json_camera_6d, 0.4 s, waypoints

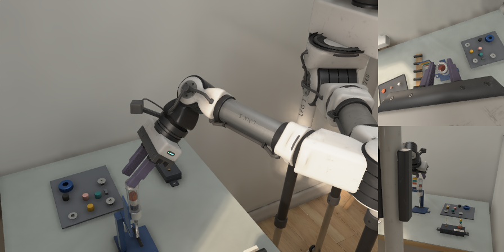R -124 106 758, -63 75 18, -37 -50 78, 30. Base. Camera 724, 0 -84 -55
{"arm": {"position": [-0.124, 0.106, 0.758], "rotation": [-0.680, -0.425, -0.598, -0.374, -0.501, 0.780], "gripper": 0.030}, "base": [0.000, 0.000, 0.000]}

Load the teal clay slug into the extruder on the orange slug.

{"arm": {"position": [-0.127, 0.091, 0.755], "rotation": [-0.687, -0.428, -0.587, -0.358, -0.503, 0.787], "gripper": 0.030}, "base": [0.000, 0.000, 0.000]}
